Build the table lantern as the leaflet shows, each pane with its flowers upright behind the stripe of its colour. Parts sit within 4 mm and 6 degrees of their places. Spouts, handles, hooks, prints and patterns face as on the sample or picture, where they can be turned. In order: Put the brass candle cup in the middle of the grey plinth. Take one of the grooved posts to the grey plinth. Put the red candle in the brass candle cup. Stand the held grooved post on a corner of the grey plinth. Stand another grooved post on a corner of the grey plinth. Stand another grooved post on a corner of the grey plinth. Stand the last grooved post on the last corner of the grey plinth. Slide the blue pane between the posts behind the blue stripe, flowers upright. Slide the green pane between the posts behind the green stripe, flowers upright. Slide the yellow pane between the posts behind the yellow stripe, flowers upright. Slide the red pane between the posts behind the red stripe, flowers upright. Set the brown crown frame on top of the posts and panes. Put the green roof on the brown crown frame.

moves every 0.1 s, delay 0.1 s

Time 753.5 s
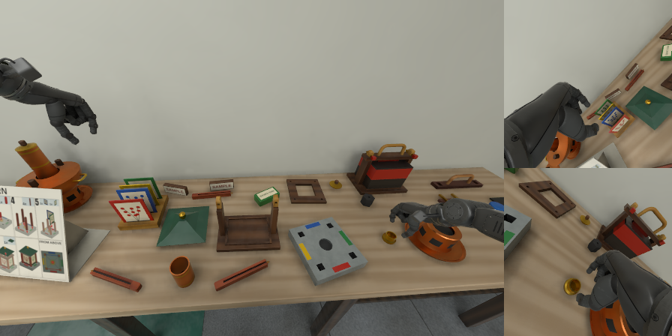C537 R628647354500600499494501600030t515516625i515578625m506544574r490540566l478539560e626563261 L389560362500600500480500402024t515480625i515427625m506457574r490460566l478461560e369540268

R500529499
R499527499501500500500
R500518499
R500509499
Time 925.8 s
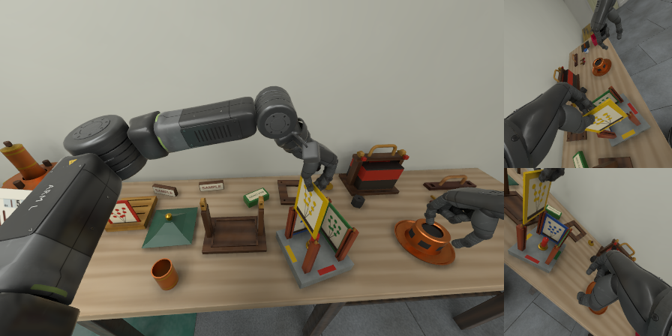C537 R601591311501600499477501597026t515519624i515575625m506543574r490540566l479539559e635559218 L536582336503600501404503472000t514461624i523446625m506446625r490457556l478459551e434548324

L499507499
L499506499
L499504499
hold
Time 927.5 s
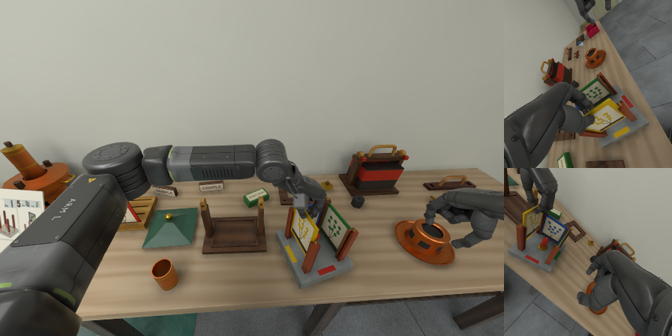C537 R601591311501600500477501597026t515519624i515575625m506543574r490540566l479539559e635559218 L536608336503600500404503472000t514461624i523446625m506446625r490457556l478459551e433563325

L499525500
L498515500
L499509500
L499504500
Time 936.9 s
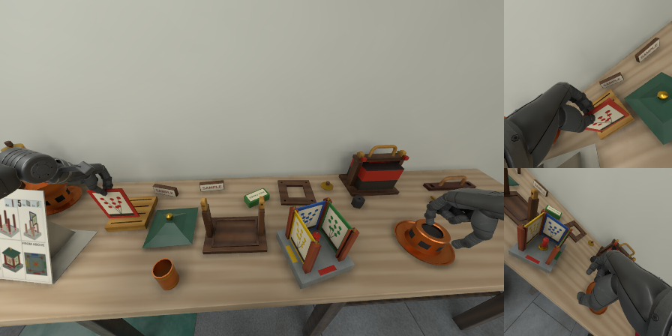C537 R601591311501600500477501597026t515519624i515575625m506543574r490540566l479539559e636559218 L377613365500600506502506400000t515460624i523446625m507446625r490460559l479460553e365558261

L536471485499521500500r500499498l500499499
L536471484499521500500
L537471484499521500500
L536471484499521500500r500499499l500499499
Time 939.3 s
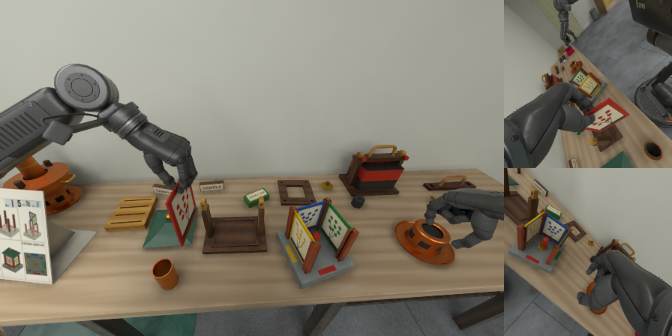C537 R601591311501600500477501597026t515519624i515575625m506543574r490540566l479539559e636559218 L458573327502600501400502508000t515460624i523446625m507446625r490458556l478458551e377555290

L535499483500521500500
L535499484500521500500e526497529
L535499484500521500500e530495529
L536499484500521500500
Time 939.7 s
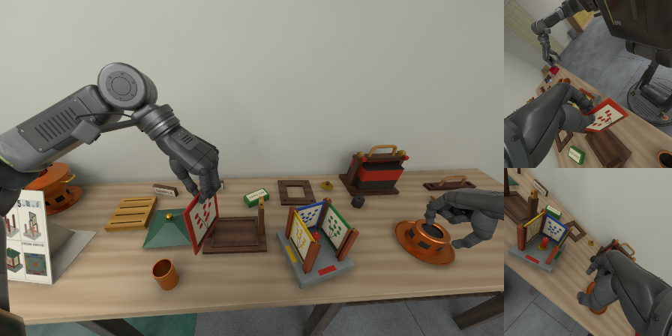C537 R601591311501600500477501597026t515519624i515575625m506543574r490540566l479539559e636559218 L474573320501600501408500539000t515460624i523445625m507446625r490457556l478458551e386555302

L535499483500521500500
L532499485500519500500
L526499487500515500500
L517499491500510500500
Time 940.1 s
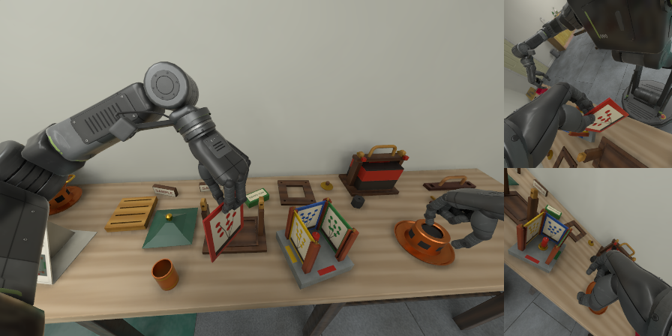C537 R601591311501600499477501597026t515519624i515575625m506543574r490540566l479539559e636559218 L487573314500600500421500562000t515460624i523445625m507446625r489457556l478458551e399554312

L508500495
L501500498500502499500
hold
hold
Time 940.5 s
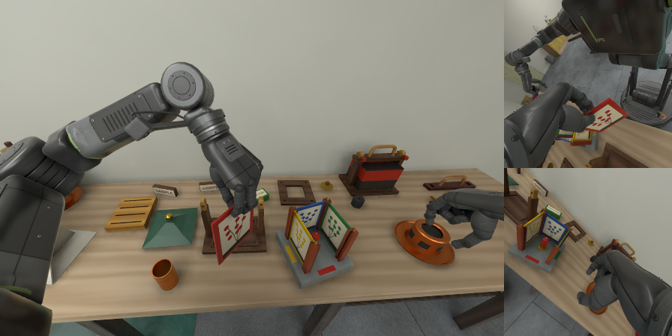C537 R601591311500600499477501597026t515519624i515575625m506543574r490540566l479539559e636559218 L490573312501600500426500567000t515460624i523445625m507446625r489457556l478458551e405554316

L499499500
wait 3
L498499499
L497499499
hold
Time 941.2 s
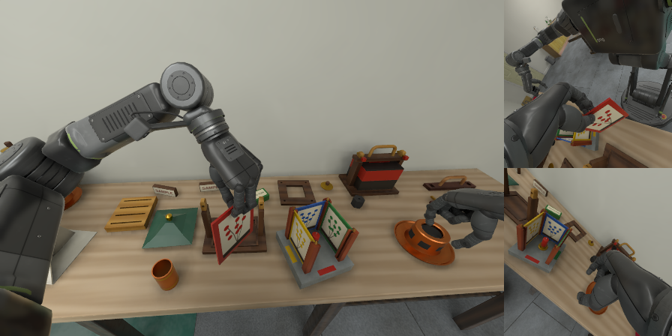C537 R601591311500600499477501597026t515519624i515575625m506543574r490540566l479539559e636559218 L490573312501600500426501567000t515460624i523445625m507446625r489457556l478458551e405554315

L497499499500500501500
hold
hold
L499500500
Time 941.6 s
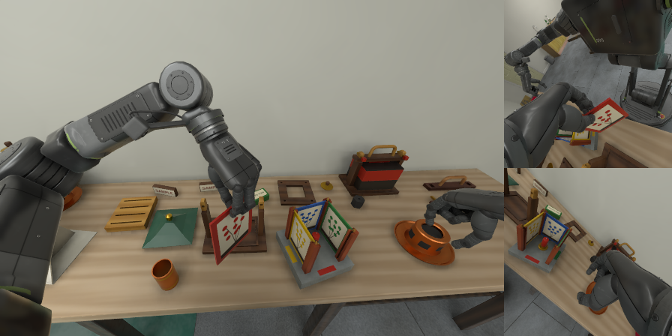C537 R601591311501600499477501597026t515519624i515575625m506543574r490540566l479539559e636559218 L490573312500600500426500567000t515460624i523445625m507446625r489457556l478458551e405554315

B503499493
B508497481
B514494465
B519492450
B524489438
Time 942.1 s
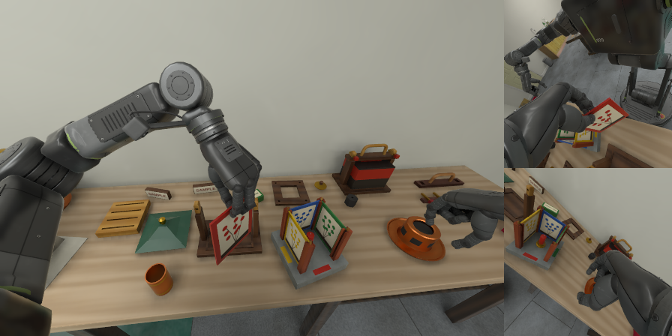C537 R601591312501600500477500597026t515519624i515575625m506543574r490540566l479539559e637559217 L490573312500600501426500567000t515460624i523445625m507446625r489457556l478458551e407554319

B528488430
B530486425
B530487423
B529486424
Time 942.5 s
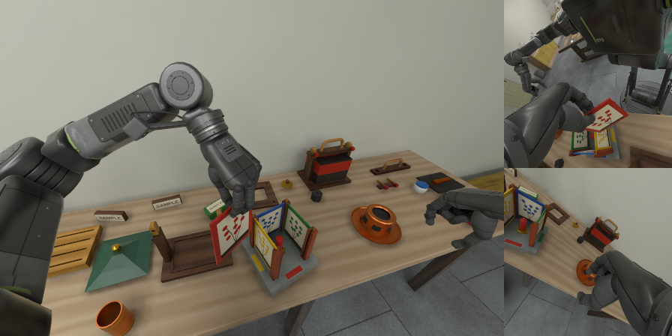C537 R601591311501600500477501597026t515519624i515575625m506543574r490540566l479539559e636559217 L490573312500600500426500567000t515460624i523445625m507446625r489457556l478458551e405554315

B528487428
B524489438
B520492449
B515494462
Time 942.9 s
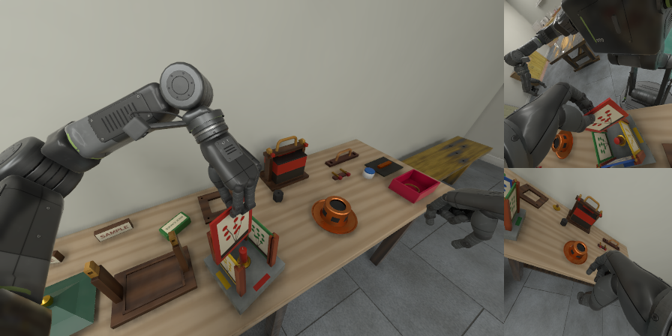C537 R601592311500600499477501597026t515519624i515575625m506543574r490540566l479539559e635559217 L490573312500600500426500567000t515460624i523445625m507446625r489457556l478458551e404554315

L497498498501500499500 B509496477
hold
L498499498
hold
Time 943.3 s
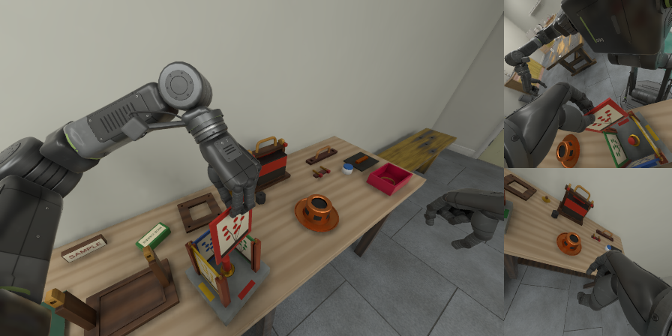C538 R601592311500600499477501597026t515519624i515575625m506543574r490540566l479539559e635559217 L489573312500600501426500567000t515460624i523445625m507446625r489457556l478458551e404554314

hold
hold
hold
hold
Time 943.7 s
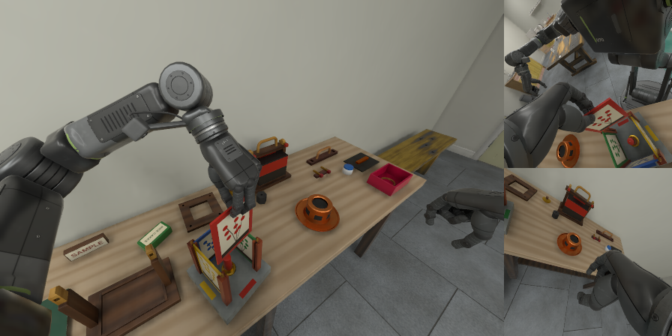C537 R601591312501600500477501597026t515519624i515575625m506543574r490540566l479539559e636559218 L490573312501600501426500567000t515460624i523445625m507446625r489457556l478458551e405554316

hold
hold
L499504499
L501509499499501499500
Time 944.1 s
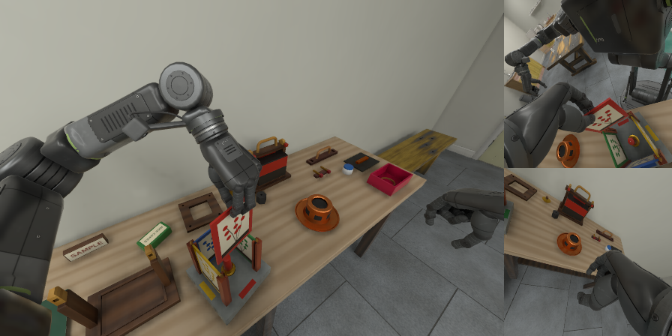C537 R601591311500600499477501597026t515519624i515575625m506543574r490540566l479539559e636559218 L490573312501600501426500567000t515460624i523445625m507446625r489457556l478458551e404554315

L503516499499503498500
L503519499499503498500
L502516499499502498500
L501510500499501499500
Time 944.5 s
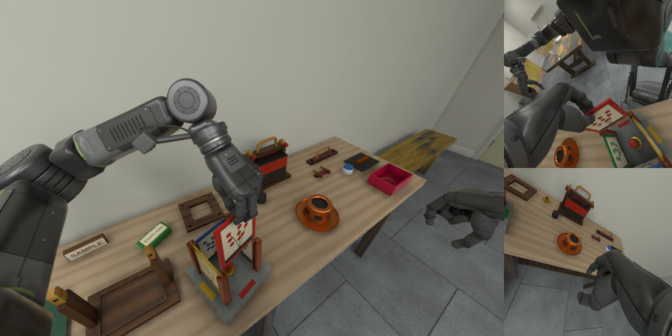C537 R601591311501600499477501597026t515519624i515575625m506543574r490540566l479539559e636559218 L491578312502600500427502569000t515460624i523445625m507446625r489457556l478458551e405558316

hold
L500501499
hold
hold
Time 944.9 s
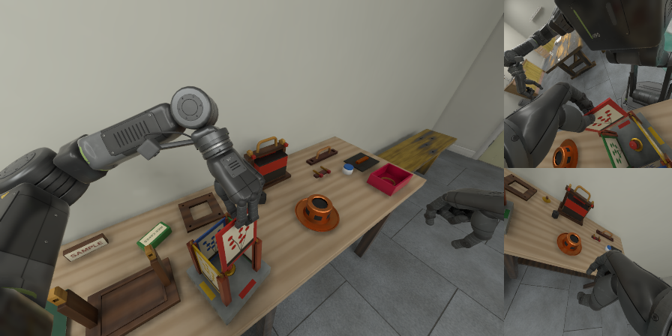C537 R601591311501600499477501597026t515519624i515575625m506543574r490540566l479539559e636559218 L492581312503600499428503569000t515460624i523445625m507446625r489457556l478458551e405560316

hold
L498500500
L498501500
L498502500500501500500
L499502500
L499504500
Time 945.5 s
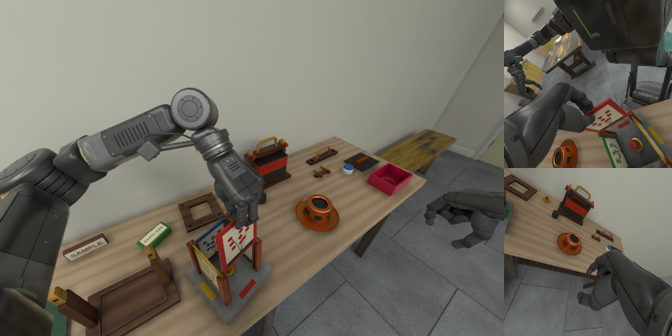C537 R601591311501600499477501597026t515519624i515575625m506543574r490540566l479539559e636559218 L491582312503600499428503570000t515460624i523445625m507446625r489457556l478458551e405560315

L499506499
L499508499
L499507500
L498504500
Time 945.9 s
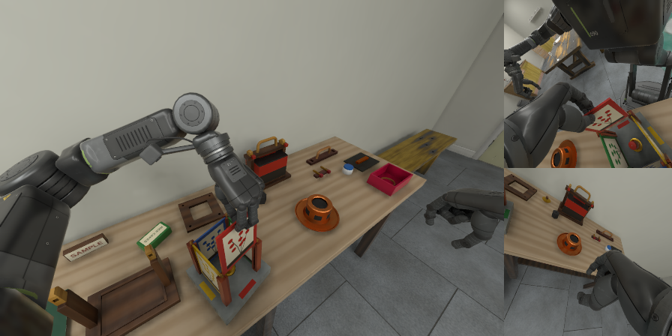C537 R601591311501600499477501597026t515519624i515575625m506543574r490540566l479539559e636559218 L492584312503600499429503570000t515460624i523445625m507446625r489457556l478458551e404561315

L498501500
hold
hold
L499504499
L499509499
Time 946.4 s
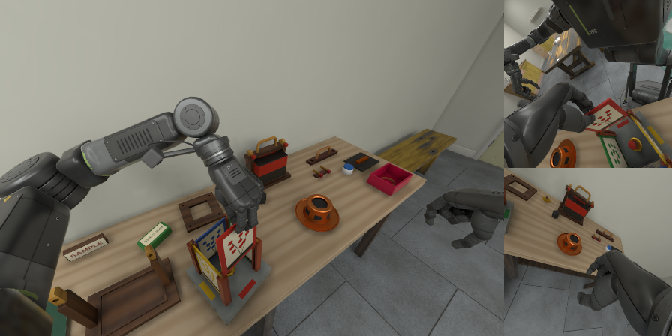C537 R601591311501600499477501597026t515519624i515575625m506543574r490540566l479539559e636559218 L491586312503600499429503570000t515460624i523445625m507446625r489457556l478458551e404562315

L499516499
L499522500e495508497
L499530500
L499535500
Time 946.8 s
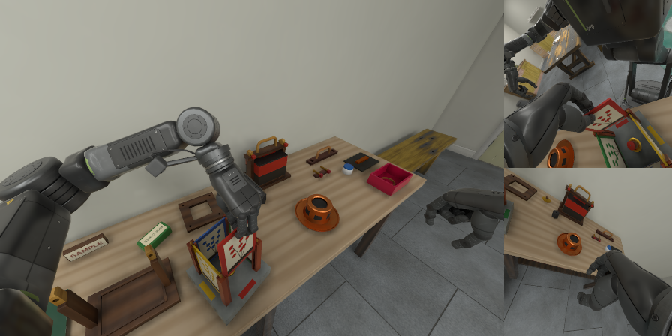C537 R601591311501600499477501597026t515519624i515575625m506543574r490540566l479539559e636559218 L491591312503600499429503570000t515460624i523445625m507446625r489457556l478458551e403564315

L498540500
L498542500
L498543500
L499541500e498516495
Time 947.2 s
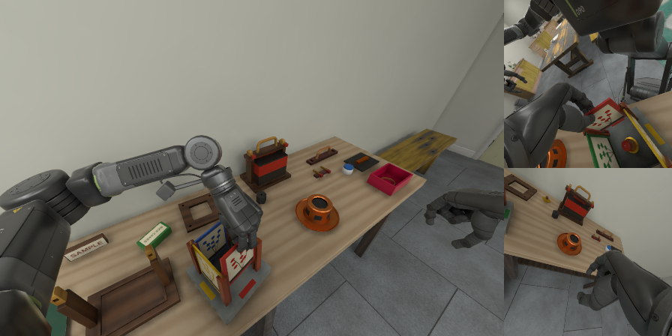C537 R601591311500600499477501597026t515519624i515575625m506543574r490540566l479539559e636559218 L491604312503600499429503570000t515460624i523445625m507446625r489457556l478458551e402571313

L499534500e498512496
L499526500
L499516500
L499510500
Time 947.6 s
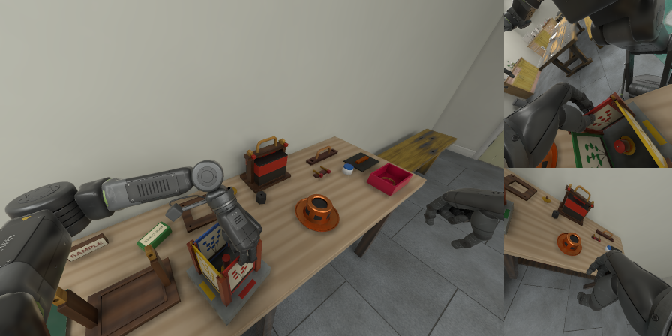C537 R601591311501600500477501597026t515519624i515575625m506543574r490540566l479539559e636559218 L491619312503600499429503570000t515460624i523445625m507446625r489457556l478458551e401576311

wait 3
Lt501494498i500503499m499504498
Lt499500500i500501500m500501500
Lt500501500i500499500m500499500
Lt500501500i500498500m500498500
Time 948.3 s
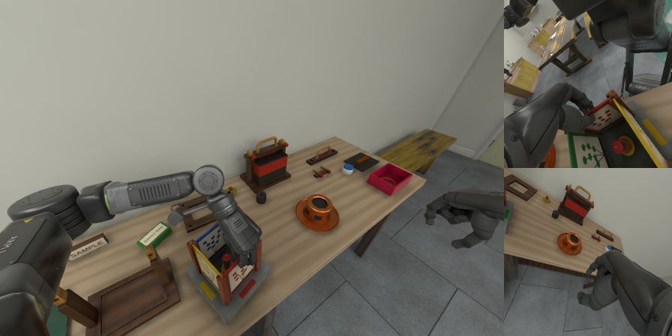C537 R601591311501600500477501597026t515519624i515575625m506543574r490540566l479539559e636559218 L491622312503600499429503570000t515461624i524445625m507446625r489457556l478458551e401578311

Lt500502500i500497500m500497500
Lt500503500i500497500m500497500
Lt500508500i500492500m500491500r500502503l500501503
Lt500513500i500487500m500487500r501503504
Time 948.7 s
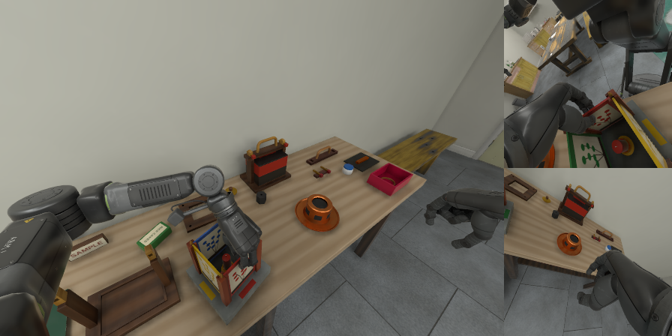C537 R601591311501600499477501597026t515519624i515575625m506543574r490540566l479539559e636559218 L491622312503600499429503570006t515463624i524442625m507443625r489457556l478458551e401578311

Lt500517500i500483500m500483500r500502507l501502506
Lt500517500i500484500m500484500r500501505l500501503
Lr500500504l500500503
Ll500500502
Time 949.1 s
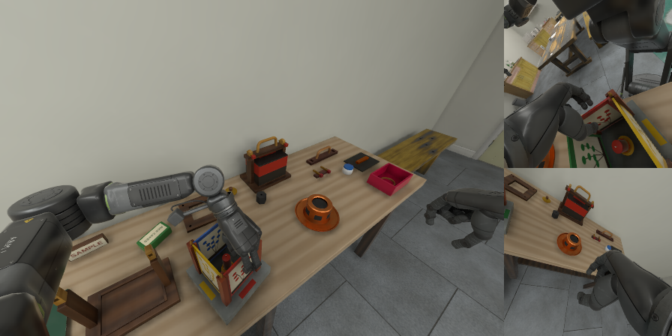C537 R601591311501600500477501597026t515519624i515575625m506543574r490540566l479539559e636559218 L491622312503600499429503570040t515480625i524425625m507425625r490460563l478460556e401578311

Li500498500r500500502
Lr500500502
Ll501500501
hold
L499497500
L499492499l500501501
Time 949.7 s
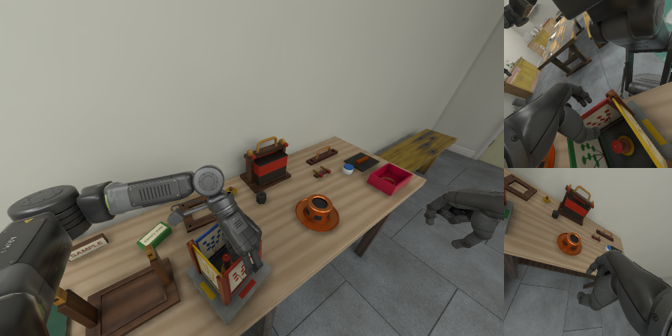C537 R601591311501600500477501597026t515519624i515575625m506543574r490540566l479539559e636559218 L491622312503600499429503570052t515487624i524420625m507420625r490460566l479460559e401578311

L498482500
L497472502
L492469508500496500500
L484476516500491500500
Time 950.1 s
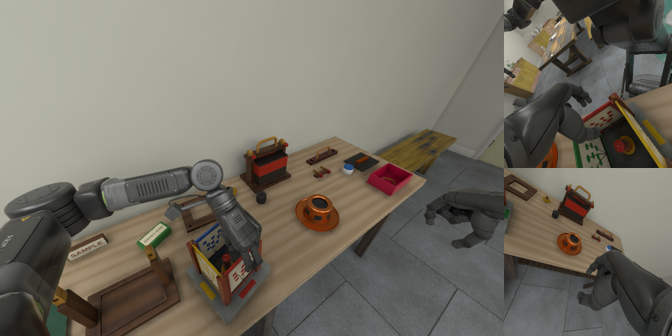C537 R601591311501600499477501597026t515519624i515575625m506543574r490540566l479539559e636559218 L491618312503600499429503570052t515487624i524420625m507420625r490460566l478461559e401575311

L475485526500485500500
L468494533500482500500e475490483
L465498538500480500500
L464500539500479501500
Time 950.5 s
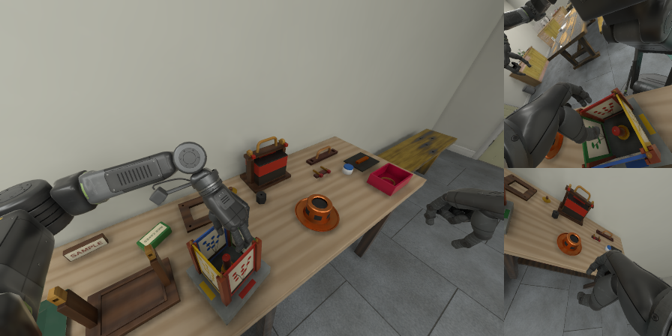C537 R601591311500600500477501597026t515519624i515575625m506543574r490540566l479539559e636559218 L483610321503600499418503558052t515487624i524420625m507420625r490460566l478461560e394571307

L464500538500479501500
L465499538500479501500
L464500539501479501500
L465502539501479501500
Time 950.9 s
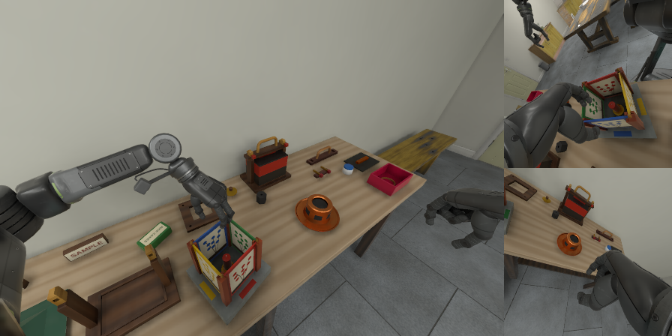C537 R601591311501600500477501597026t515519624i515575625m506543574r490540566l479539559e636559218 L470610336502600500406502533052t515487624i524420625m507420625r490460566l478461560e386569301

L464510539500479501500
L465522538500479500500e493500492
L466534537500480500500
L468541535501481501500
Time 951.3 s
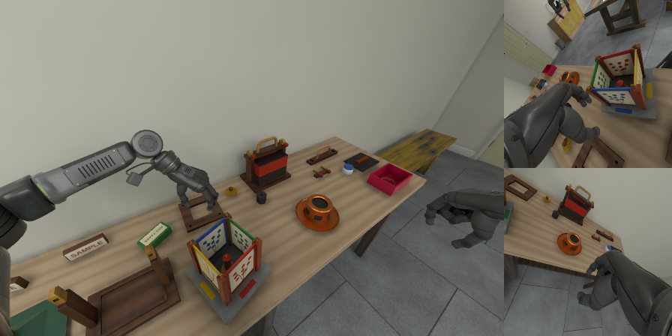C537 R601591311501600500477501597026t515519624i515575625m506543574r490540566l479539559e636559218 L458612349502600500400502509052t515487624i524420625m507420625r490460566l478461560e383569297

L470545532500482501500
L471547531500483501500
L472547531500483501500
L472546532501483501500
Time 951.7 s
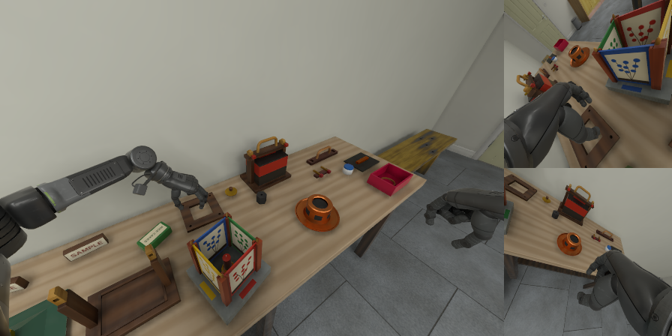C537 R601591311501600500477501597026t515519624i515575625m506543574r490540566l479539559e636559218 L446628363501600500401501483052t515487624i524420625m507420625r490460566l478461560e383573296

L472545532501483501500
L472545531501483500500
L477538526500486500500e516515510
L485526517500490500500
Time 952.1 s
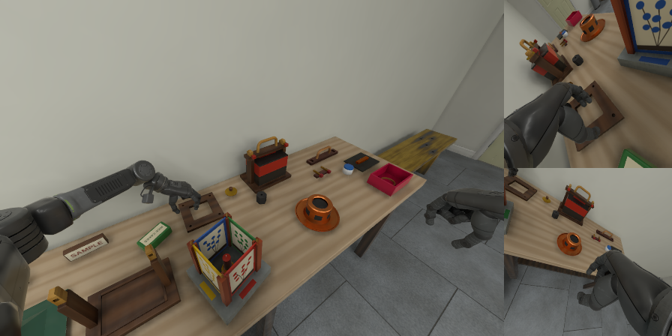C537 R601591311501600500477501597026t515519624i515575625m506543574r490540566l479539559e636559218 L434648376500600500409500460052t515487624i524420625m507420625r490460566l478461560e388581298

L493511509
L498503503501498501500
hold
L501499499
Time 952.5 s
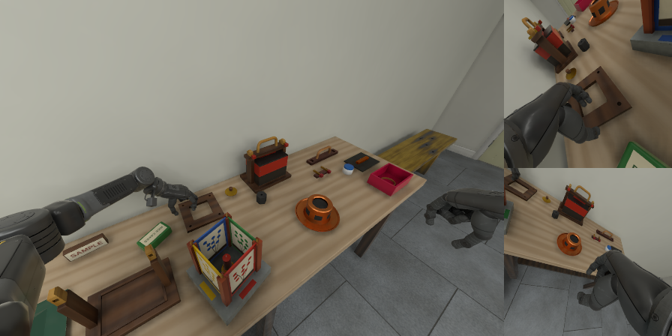C537 R601591311501600499477501597026t515519624i515575625m506543574r490540566l479539559e636559217 L429655381500600500413500451052t515487624i524420625m507420625r490460566l478461560e391583300

hold
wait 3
L501498499
hold
hold
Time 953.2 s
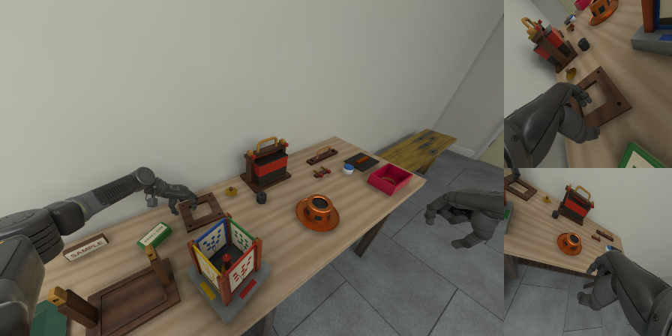C537 R601591311501600499477501597026t515519624i515575625m506543574r490540566l479539559e636559217 L430655381500600500413500451052t515487624i524420625m507420625r490460566l478461560e391583300

hold
L500504500
L500510499
L500518499
L499521499
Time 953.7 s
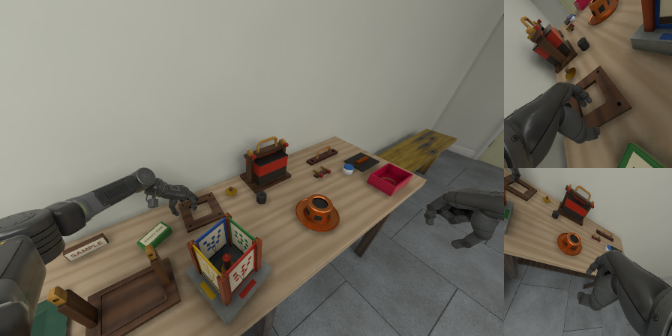C537 R601591311501600499477501597026t515519624i515575625m506543574r490540566l479539559e636559218 L430657381500600500413500451052t515487624i524420625m507420625r490460566l478461560e392584301

L499517499
L499509499
L500502500
hold
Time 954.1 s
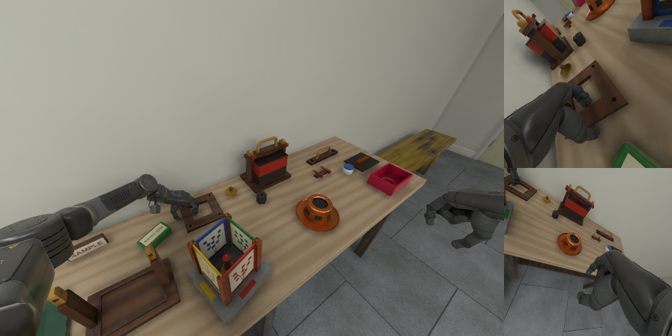C537 R601591311501600499477501597026t515519624i515575625m506543574r490540566l479539559e636559217 L430663381500600500413500451052t515487624i524420625m507420625r490460566l478461560e394588301

hold
Lt500497500i500503500m500502500
Lt500495500i500505500m500505500
Lt500495500
Lt500495500i500505500m500505500
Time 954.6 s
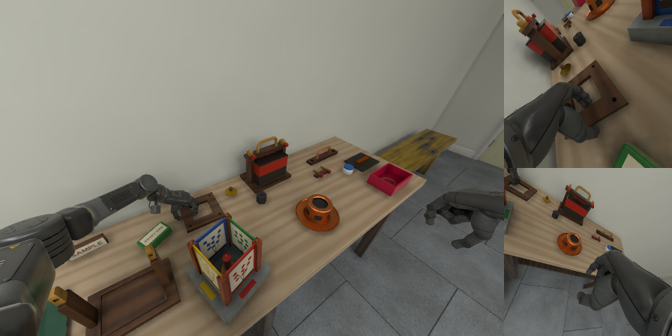C537 R601591311501600499477501597026t515519624i515575625m506543574r490540566l479539559e636559218 L430663381500600500413500451048t515485624i524422625m507422625r490460566l478461560e394588301

Lt500496500i500505500m500505500
Lt500496500i500505500
Lt500496500i500505500m500505500
Lt500495500i500505500m500502500
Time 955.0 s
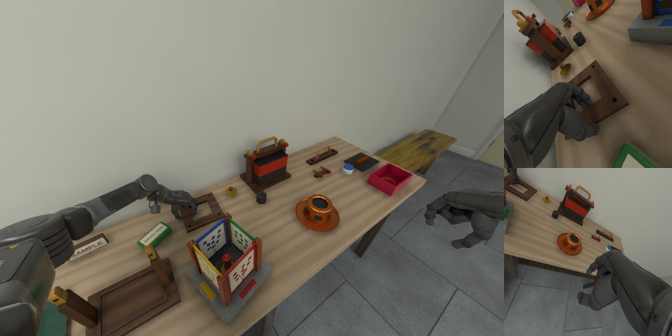C537 R601591311501600499477501597026t515519624i515575625m506543574r490540566l479539559e636559218 L430663381500600500413500451037t515480625i524428625m507428625r490460566l478461560e394588301

Lt500500499i500506500m500499500
Lt500494499i500502499m499502499
Lt501485497i499506498m499507498r500500498l501499498
Lt502476494i499510497m499511497r500500497
L500498499t502476494i499511498l501500497
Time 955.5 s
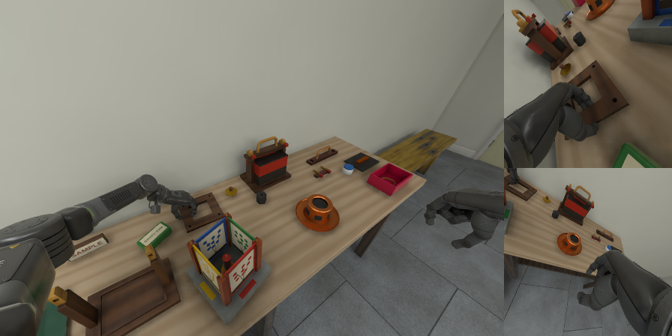C537 R601591311501600499477501597026t515519624i515575625m506543574r490540566l479539559e636559218 L430663381500600500413500451034t515479624i524430625m506430625r490460565l479461559e394588301

L500492499i499512498m500511497r500500497l501500498
L500484500i498512497r500500497l500500498
L500471500m500511496l500500498
L501460500500500499500r500500497l500500498
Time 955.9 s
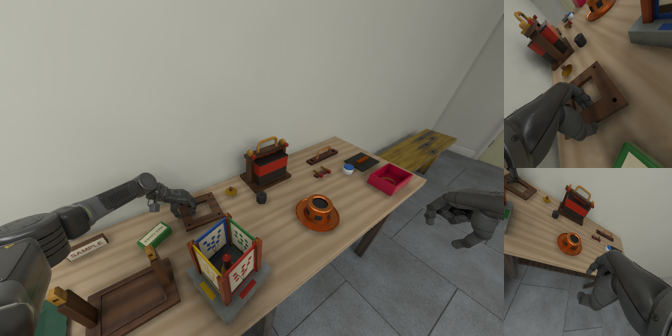C537 R601591311501600499477501597026t515519624i515575625m506543574r490540566l479539559e636559217 L429660381499600500413499451033t515478624i524430626m506430625r490460561l479460556e393587301

L500449500e486476497
L501445499r500499497l500499498e486474496
L504441497e487473497
L509441494500501500500
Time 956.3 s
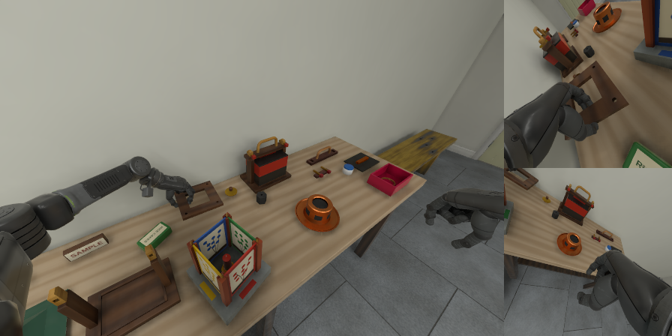C537 R601591311501600499477501597026t515519624i515575625m506543574r490540566l479539559e636559217 L430642381500600500413500451033t515478624i523430625m506430625r490460559l479460553e388579299

L519442489500502500500r500499498l500499498
L528446484
L535450480500502499500
L538452478500503499500r499499499
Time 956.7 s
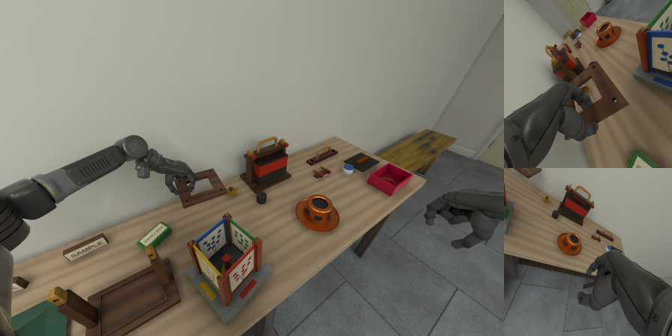C537 R601591311501600499477501597026t515519624i515575625m506543574r490540566l479539559e636559217 L438621376500600500412500453033t515478624i523430625m506430625r490458556l478459551e384570297

L542457476500503500500
L546463474500503500500e503488505
L550474472500504500500e506490508
L552485471500504499500e509494510
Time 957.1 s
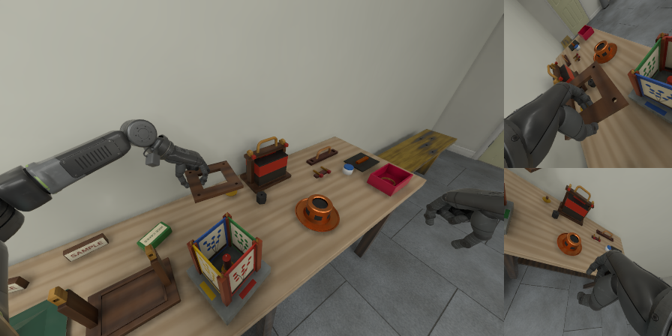C537 R601591311501600499477501597026t515519624i515575625m506543574r490540566l479539559e636559218 L452607369500600500410500455033t515478624i523430625m506430625r490458556l478458551e384565298

L553494470500504499500e511498512
L554497469500504499500e515499515
L553499469500504500500e519500518
L553497470500504499500e520500518
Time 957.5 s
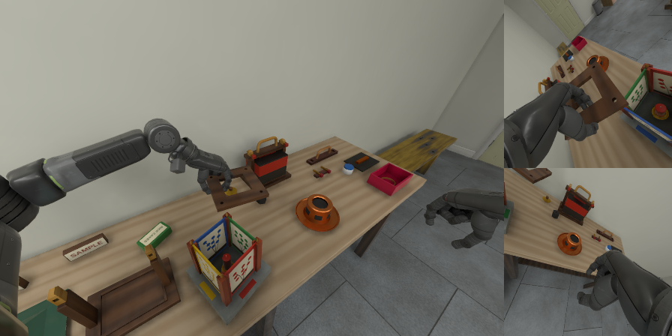C537 R601591311501600499477501597026t515519624i515575625m506543574r490540566l479539559e636559218 L474603356500600500408500461033t515478624i523430625m506430625r490458556l478458551e388564303

L552499470500503499500e525501520
L553499469500503499500e528501521
L554499469500504499500e534500523
L552499470500504499500e535499522
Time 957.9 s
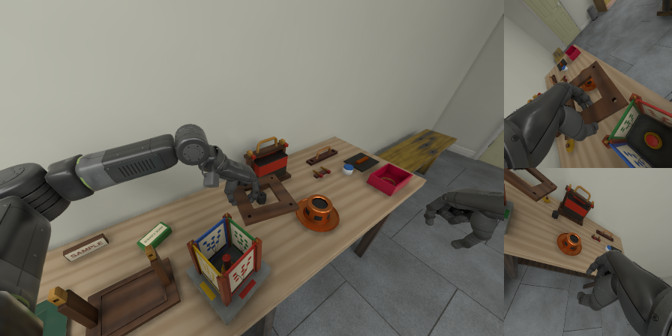C537 R601592311501600499477501597026t515519624i515575625m506543574r490540566l479539559e636559218 L495603344500600500406500465033t515478624i523430625m506430625r490458556l478458551e397564310

L544498474500503499500
L534498479500502500500
L519498488
L508499494500501499500
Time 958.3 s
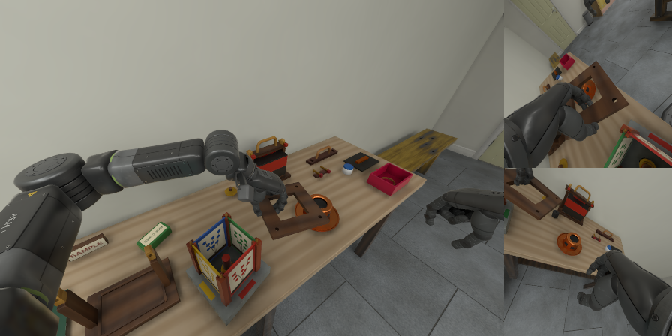C537 R601591311500600499477501597026t515519624i515575625m506543574r490540566l479539559e635559218 L511603335500600500405500469033t515478624i523430625m506430625r490458556l478458551e409563318

hold
hold
hold
hold
